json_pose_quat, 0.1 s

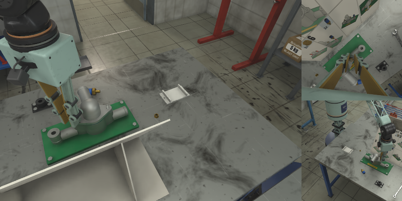R 954 -530 99, 0 0 -100, 64 -77 0, 20. Camera 923 -121 538, -33 -60 -73, -88 47 2
{"arm": {"position": [0.954, -0.530, 0.099], "rotation": [0.000, -0.940, -0.342, -0.001], "gripper": 0.020}}

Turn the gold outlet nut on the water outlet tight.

{"arm": {"position": [0.951, -0.527, 0.099], "rotation": [0.000, -0.870, -0.493, -0.001], "gripper": 0.000}}
